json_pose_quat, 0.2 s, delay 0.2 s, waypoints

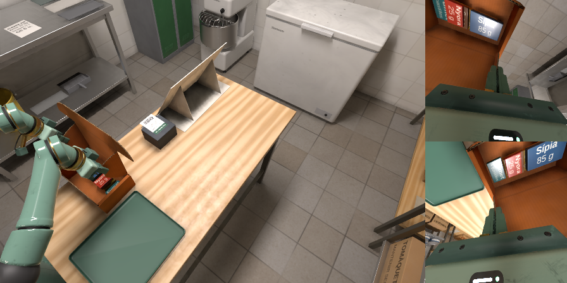R 668 -167 198, 35 2 -94, -5 100 0, 3. L 629 49 205, 34 10 -93, -28 96 -1, 2. Base. Camera 657 -716 911, 42 41 -81, 71 -71 0
{"right": {"position": [0.668, -0.167, 0.198], "rotation": [0.178, -0.024, 0.984, 0.006], "gripper": 0.003}, "left": {"position": [0.629, 0.049, 0.205], "rotation": [0.179, -0.141, 0.973, 0.023], "gripper": 0.002}, "base": [0.000, 0.000, 0.000]}

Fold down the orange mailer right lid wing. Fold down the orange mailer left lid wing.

{"right": {"position": [0.640, -0.174, 0.174], "rotation": [0.286, -0.021, 0.958, 0.031], "gripper": 0.000}, "left": {"position": [0.599, 0.041, 0.181], "rotation": [0.293, -0.145, 0.945, 0.021], "gripper": 0.000}}
